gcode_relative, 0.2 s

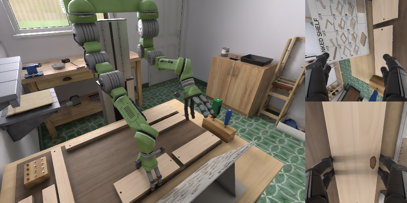R 639 -190 29, 0 1 -100, 100 0 0, 103, tips 18 -60 147, 18 59 147, -18 59 147, -18 -60 147. L 651 96 257, 63 -11 -77, -75 14 -64, 126, tips 18 74 147, 18 -74 147, -18 -74 147, -18 74 147. Base. Camera 1021 -424 700, -70 49 -52, 57 82 -1

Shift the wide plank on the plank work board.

T1 G91 G1 X0.0 Y0.0 Z0.0 A0.0 B0.0 C0.0 S94.3
T1 M100 (thumb) 0.0 -38.2 1.0
T1 M100 (index) 0.0 56.1 8.0
T1 M100 (middle) 0.0 56.1 8.0
T1 M100 (ring) 0.0 -56.1 8.0
